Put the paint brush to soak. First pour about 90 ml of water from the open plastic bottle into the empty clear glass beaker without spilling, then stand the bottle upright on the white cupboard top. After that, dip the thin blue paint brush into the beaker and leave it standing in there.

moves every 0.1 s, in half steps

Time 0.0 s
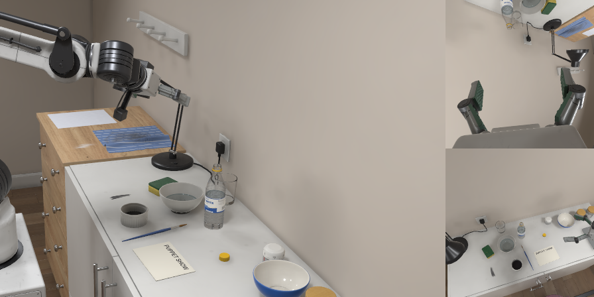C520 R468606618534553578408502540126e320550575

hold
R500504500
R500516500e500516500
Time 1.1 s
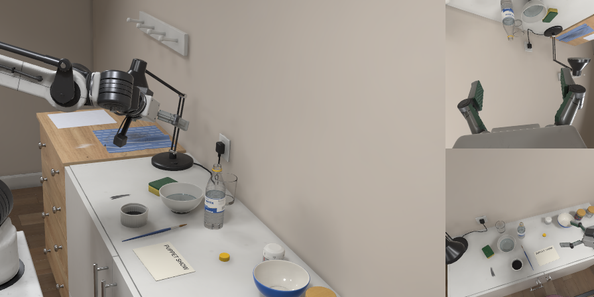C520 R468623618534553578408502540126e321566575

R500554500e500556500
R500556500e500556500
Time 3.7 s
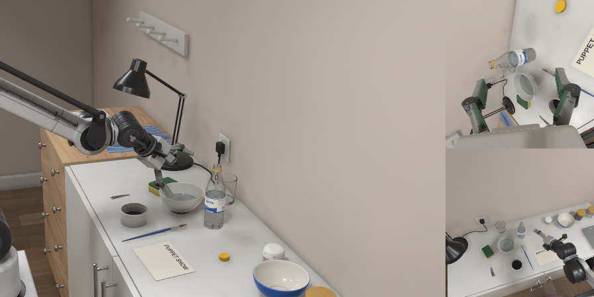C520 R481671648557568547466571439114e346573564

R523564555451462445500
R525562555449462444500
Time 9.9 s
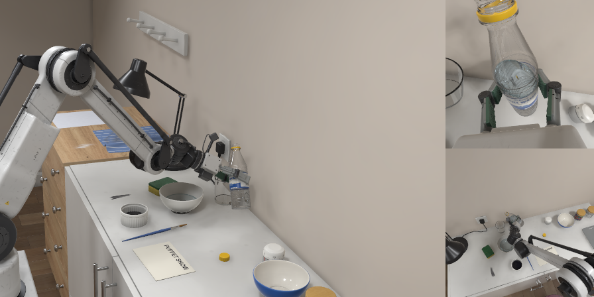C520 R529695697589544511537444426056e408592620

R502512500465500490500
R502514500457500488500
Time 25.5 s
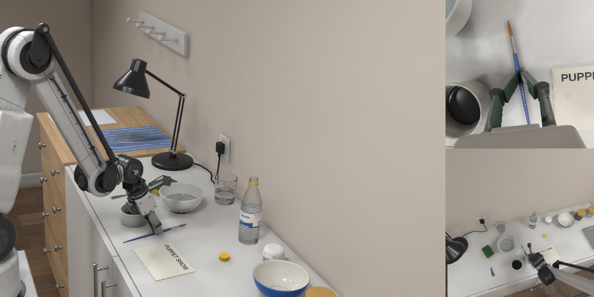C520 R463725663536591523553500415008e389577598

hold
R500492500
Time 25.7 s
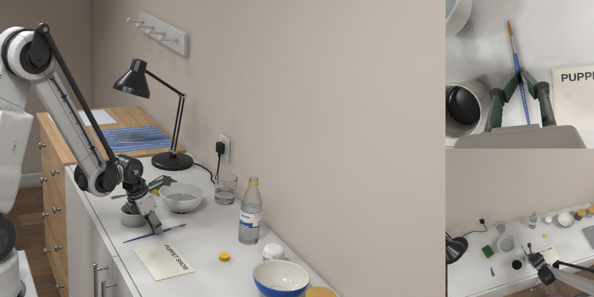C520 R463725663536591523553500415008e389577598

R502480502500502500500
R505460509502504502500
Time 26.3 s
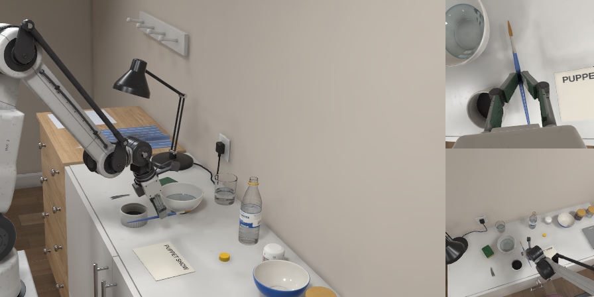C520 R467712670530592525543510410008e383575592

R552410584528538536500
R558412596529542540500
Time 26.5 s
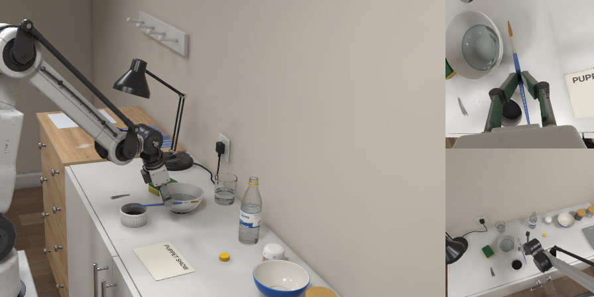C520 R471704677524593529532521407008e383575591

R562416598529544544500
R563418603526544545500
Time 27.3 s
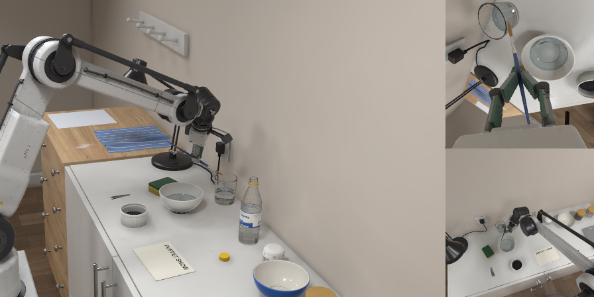C520 R492680711492588546467542415008e402583605

R569448612511536555500
R563458601509532550500
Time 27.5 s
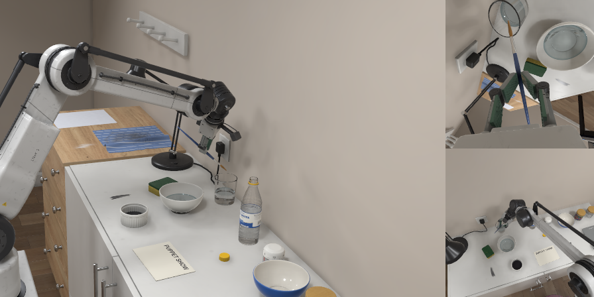C520 R498675720483585549453537420008e410589611

R553472589508528544500
R539484566506520534500
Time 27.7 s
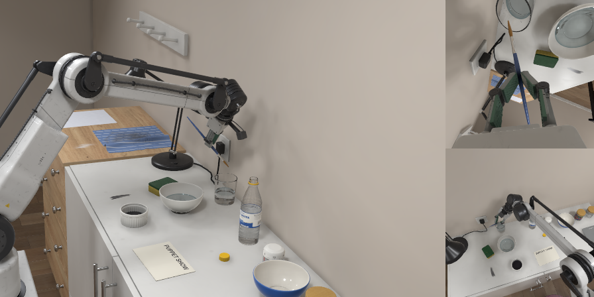C520 R502673727477582553443532425008e417595616

R527496543504514523500
R514500523
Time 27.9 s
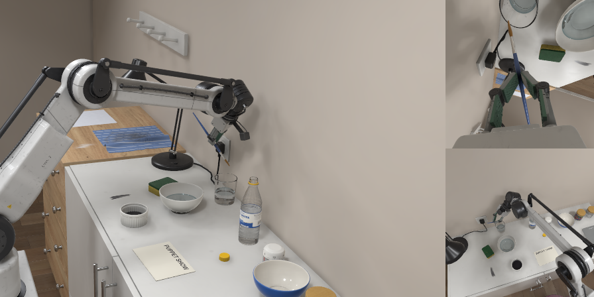C520 R504673731473580554438529427008e422599619

hold
hold
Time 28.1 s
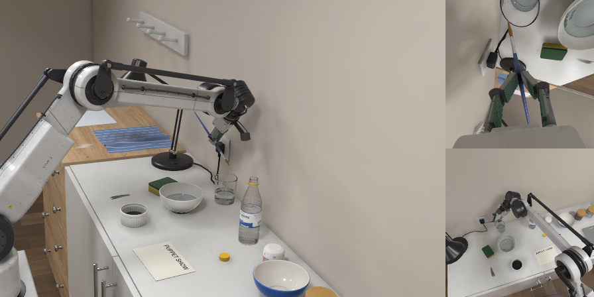C520 R505673731473579555437529428008e423600620

hold
hold
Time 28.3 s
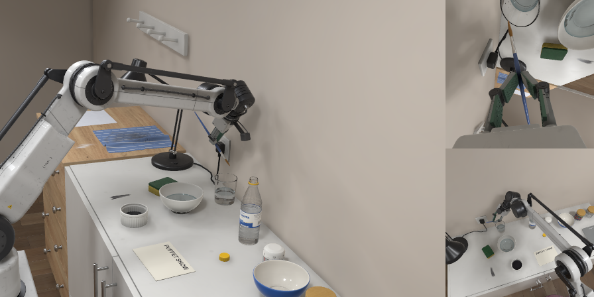C520 R505673731473579555437529428008e423601620

R500508498
R500518498500502500500
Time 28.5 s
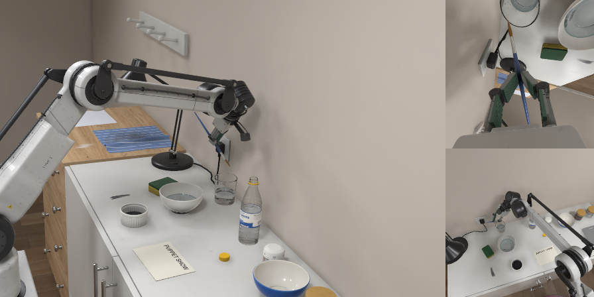C520 R505673731473579555437529428008e423601620

R501536494500502502500
R503552492497504504500
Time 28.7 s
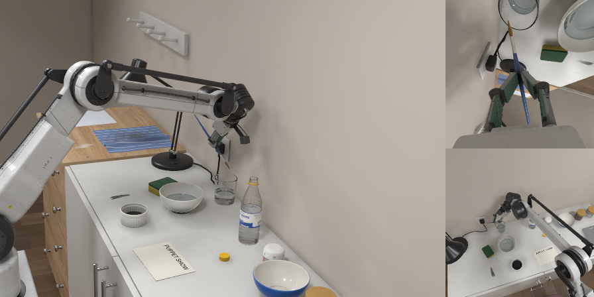C520 R505676731473579555436528428008e423601620

R506568489497504504500
R508576489497504504500
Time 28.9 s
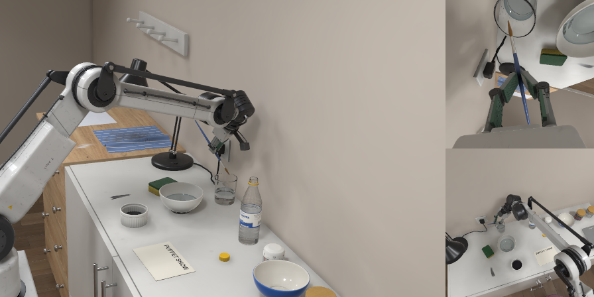C520 R505682730473579555435527429008e424602620

R508578491
R509572494
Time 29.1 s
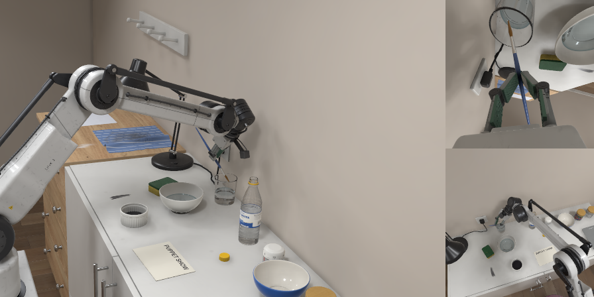C520 R506688729473579555434527429008e426603621

R509564495
R509552497
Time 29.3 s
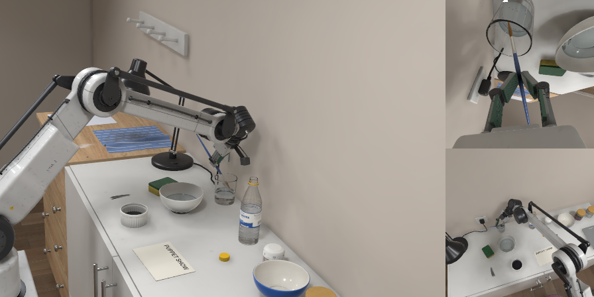C520 R507694729473579555434526429008e427605622

R507540497
R504532499
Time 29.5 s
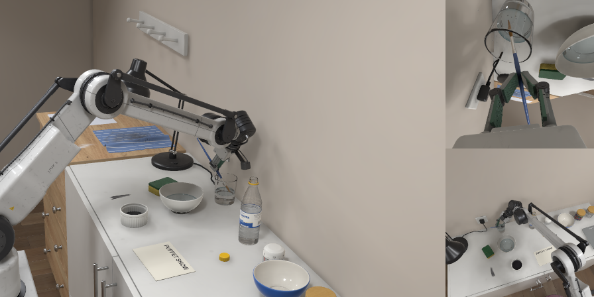C520 R507697729473579555434526429008e428607622

R504522499
R502514498
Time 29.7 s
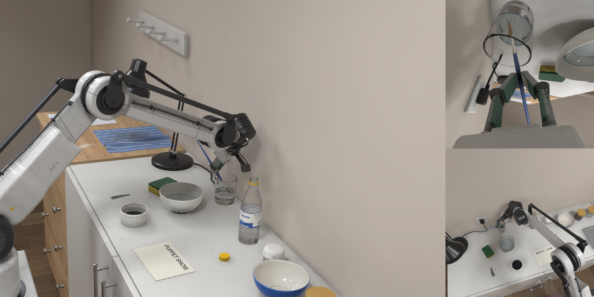C520 R508699729473579555434526429008e429607623

hold
hold
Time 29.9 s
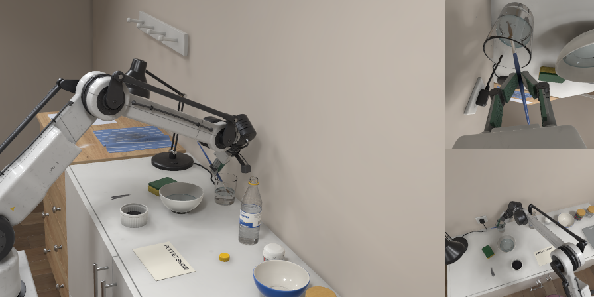C520 R508699729473579555434526429008e429608623

hold
R500500500500500500520
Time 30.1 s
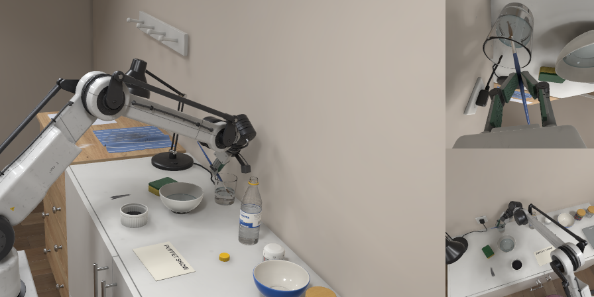C520 R508699729473579555434526429008e429608623

hold
hold
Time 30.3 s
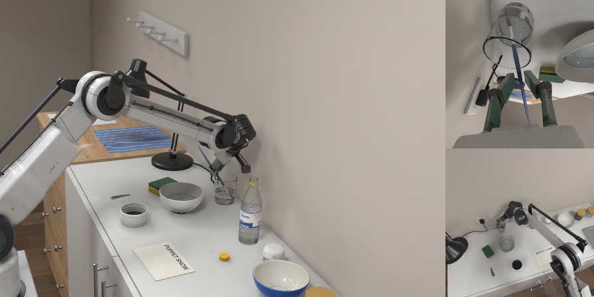C520 R508699729473579555434526429025e429608623

hold
R500500500500500500506
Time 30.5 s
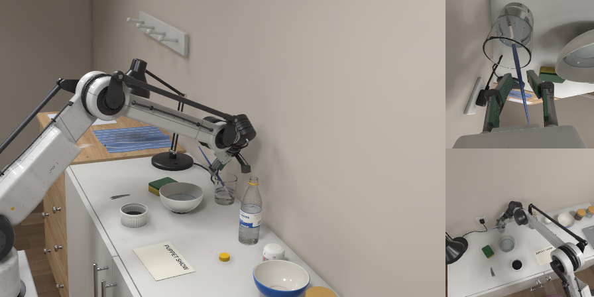C520 R508699729473579555434526429030e429608623

R502494498
R503486492500500500506
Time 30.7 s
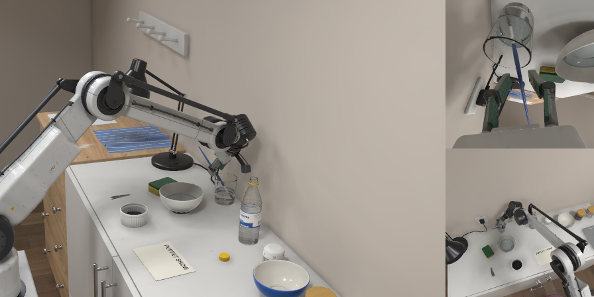C520 R508699728473579555434526429036e429608623

R507472483
R510458475500500500515
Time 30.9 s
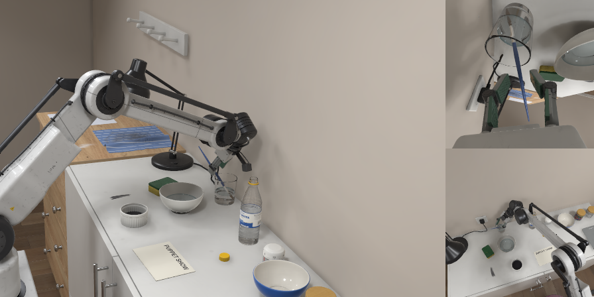C520 R508697727473579555434526429041e429607622

R514446468500498498500
R513438462503496496523
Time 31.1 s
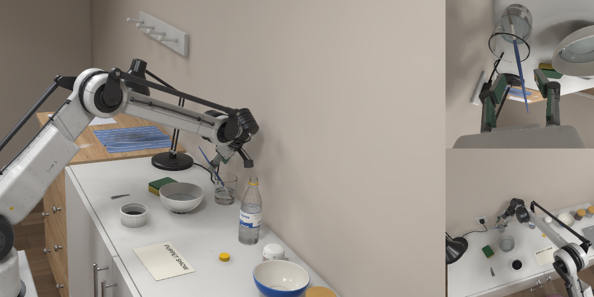C520 R510692725473579555435527429056e428605620

R508436457503488492500
R500436455506482489524
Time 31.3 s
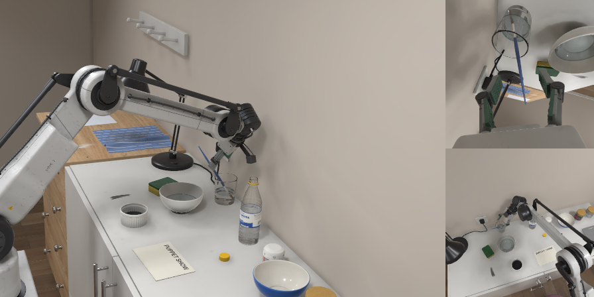C520 R510687721473579555438529427071e427603618

R491438458509474483500
R485442457510470479525
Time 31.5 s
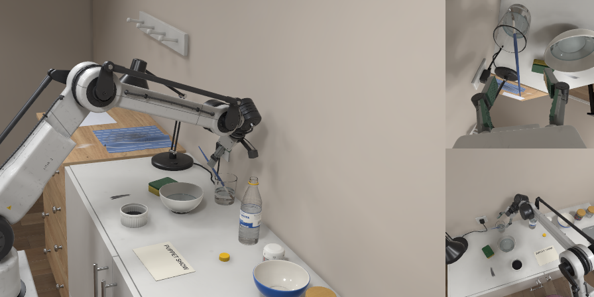C520 R510682717473579555445533424087e425600615

R483444456512466478500
R481446456510464475500
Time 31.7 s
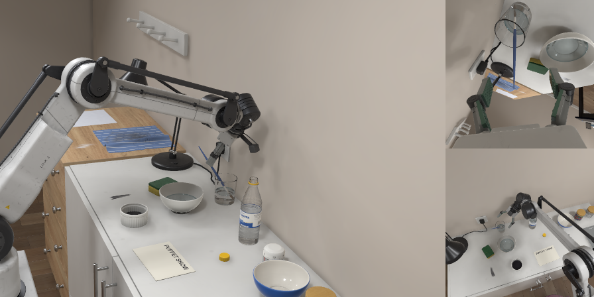C520 R508677714473579555455539420100e423597613

R483450460510466477500
R482454464510470479500
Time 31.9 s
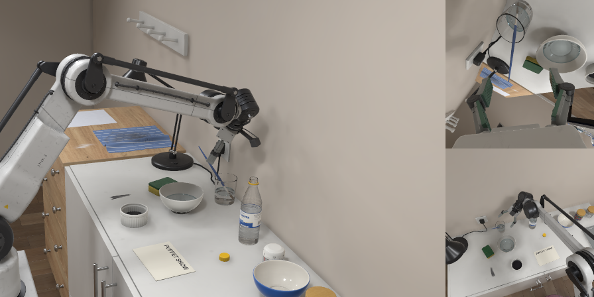C520 R507673711473580554465544417100e420594610

R486464473507476485500
R491476480506482491500
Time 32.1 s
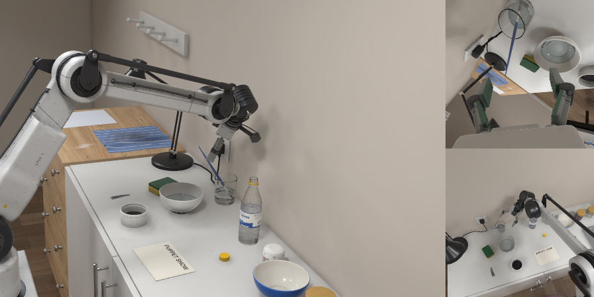C520 R506670708473580554473548416100e418592608

R496486489503490494500
hold
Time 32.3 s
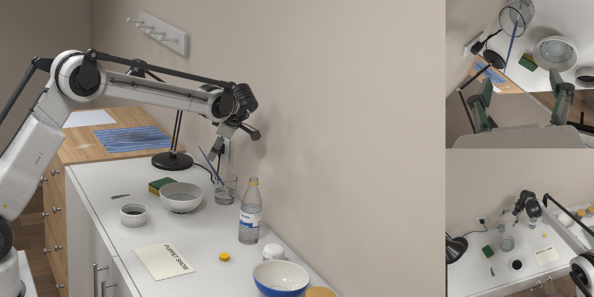C520 R505669707472579554476549416100e417592607

hold
hold
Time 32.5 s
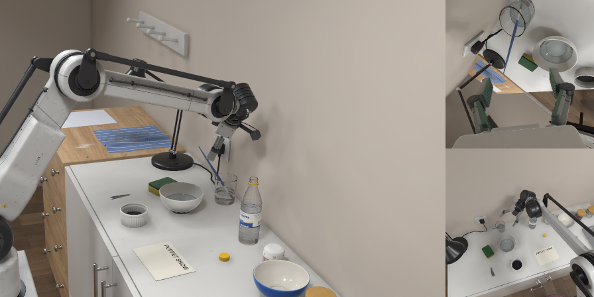C520 R505669707472579554476549416100e417591607

hold
hold
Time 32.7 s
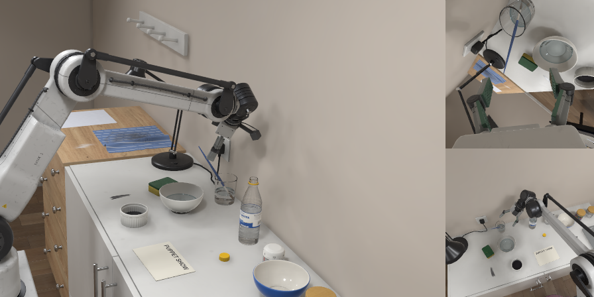C520 R505669707472579554476549416100e417591607

hold
hold
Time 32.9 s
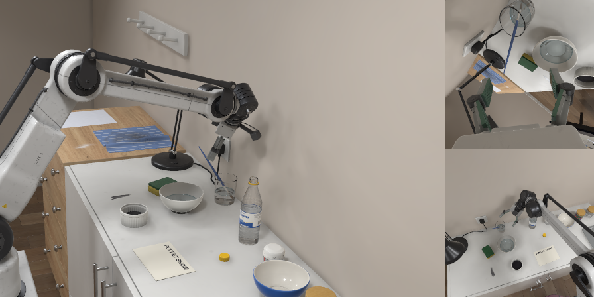C520 R505669707472579554476549416100e417591607

hold
hold
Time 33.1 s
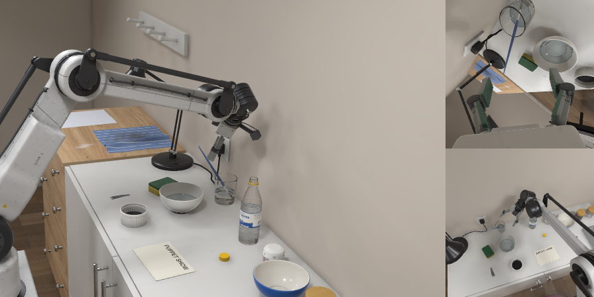C520 R505669707472579554476549416100e417591607

hold
hold
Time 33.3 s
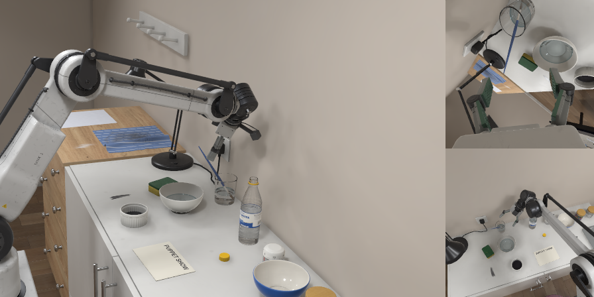C520 R505669707472579554476549416100e417591607

hold
hold
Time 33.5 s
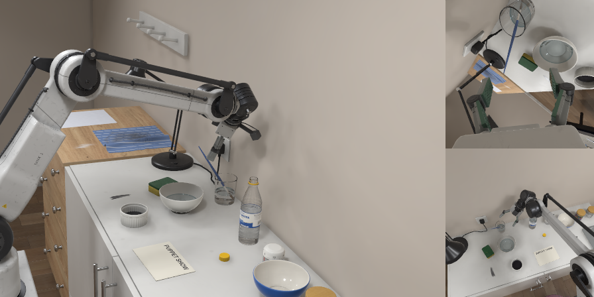C520 R505669707472579554476549416100e417591607

hold
hold
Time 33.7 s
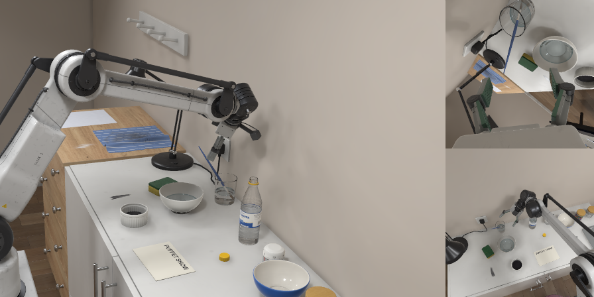C520 R505669707472579554476549416100e417591607

done
